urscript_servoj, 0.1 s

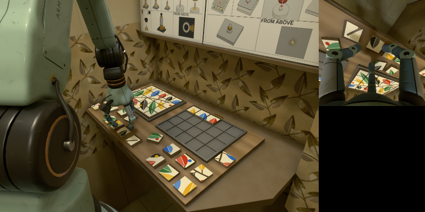R joints -28 26 123 -11 24 -32, 341 191 861, 1 0 -100, 35 94 0, 57, tips 0 -37 146, 31 18 147, -32 18 146. Torso joints 276. Base. Camera -103 -288 1294, 70 50 -51, 54 -84 -9
servoj([-0.4880, 0.4601, 2.1455, -0.1848, 0.4110, -0.5649])
rq_move(153)
set_thumb([0.000, -0.037, 0.146])
set_index([0.031, 0.018, 0.147])
set_middle([-0.032, 0.018, 0.146])
set_torso([0.276])
set_base([0.000, 0.000, 0.0000])

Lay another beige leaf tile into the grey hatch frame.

servoj([-0.5136, 0.4857, 2.1461, -0.1809, 0.3929, -0.5399])
